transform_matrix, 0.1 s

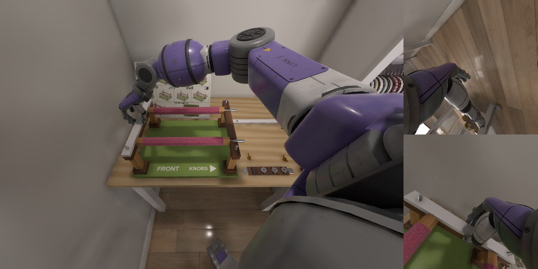R 616 -106 939, 1 1 -100, 64 77 1, 25, tips 15 23 125, 24 63 126, 7 63 126, -11 43 56. L -195 246 483, -65 -65 -40, 31 -70 64, 96, tips 15 12 123, 21 -106 124, 4 -106 125, -13 -107 122. Base. Head -40 50. Camera 140 -50 1325, 49 -42 -76, -64 -76 0
right matrix: -0.768 0.641 0.007 0.616 0.641 0.768 0.013 -0.106 0.003 0.014 -1.000 0.939; gripper: 0.025; thumb: 0.015 0.023 0.125; index: 0.024 0.063 0.126; middle: 0.007 0.063 0.126; ring: -0.011 0.043 0.056
left matrix: 0.696 0.313 -0.646 -0.195 -0.291 -0.699 -0.653 0.246 -0.656 0.643 -0.396 0.483; gripper: 0.096; thumb: 0.015 0.012 0.123; index: 0.021 -0.106 0.124; middle: 0.004 -0.106 0.125; ring: -0.013 -0.107 0.122
base: 0.000 0.000 0.000
head: -0.700 0.868

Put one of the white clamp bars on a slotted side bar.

right matrix: -0.762 0.648 0.007 0.616 0.648 0.762 0.013 -0.108 0.003 0.014 -1.000 0.954; gripper: 0.027; thumb: 0.015 0.022 0.125; index: 0.024 0.064 0.126; middle: 0.007 0.065 0.126; ring: -0.010 0.043 0.056
left matrix: 0.696 0.312 -0.647 -0.195 -0.292 -0.700 -0.652 0.246 -0.656 0.643 -0.396 0.483
